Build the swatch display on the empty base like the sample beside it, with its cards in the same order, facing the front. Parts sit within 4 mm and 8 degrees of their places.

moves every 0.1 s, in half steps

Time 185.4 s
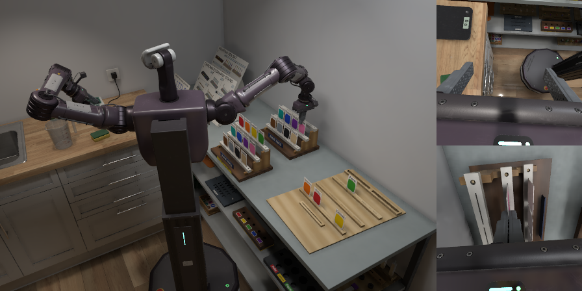C534 R599749661495600497412494453000e562647604 L344700638558577527543500410110e331646542

R496508495
R498506496
hold
hold
hold
R498502496499500502520
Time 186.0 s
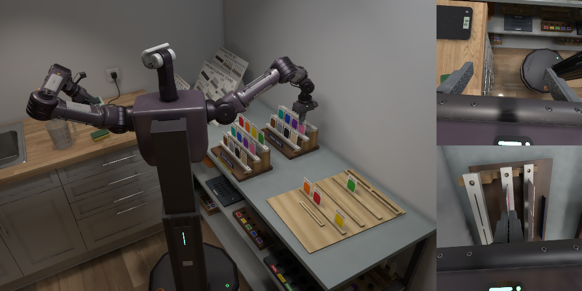C534 R599750661495600497412495453000e562648604 L344700638558577527543500410110e331646542

hold
hold
hold
hold
hold
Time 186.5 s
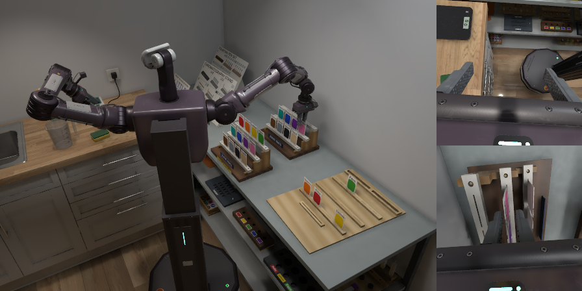C534 R599750661495600497412494453020e562648604 L344700638558577527543500410110e331646542

R498494499
R498474499
R501450498
R509430489
R517428478
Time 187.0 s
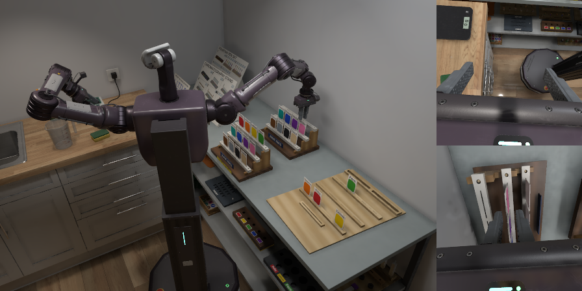C534 R600739660495600497412494453020e560643603 L344700638558577527543500410110e331646542

R530470455501502498500
R540520433
R541546417500502500500
R535550411501502498500
R525544404e507502447
